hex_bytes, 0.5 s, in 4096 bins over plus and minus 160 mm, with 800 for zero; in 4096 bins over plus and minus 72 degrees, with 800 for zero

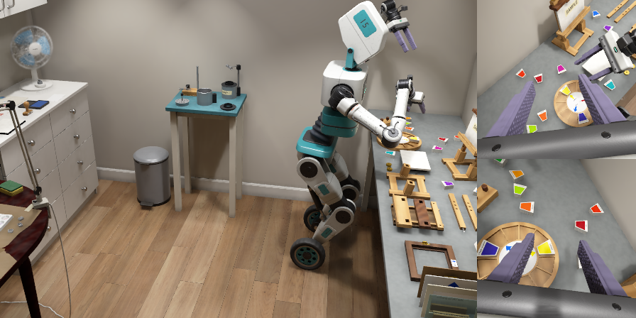R 954 972 2517, 50 69 52, 79 -11 -61, 70. L 924 685 2680, 43 76 -48, -74 0 -67, 70. Base. Camera 1958, 1 45 89, 100 -1 0

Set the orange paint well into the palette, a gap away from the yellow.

A7E576DDF8BB7977D3745800800800800800800743800800800
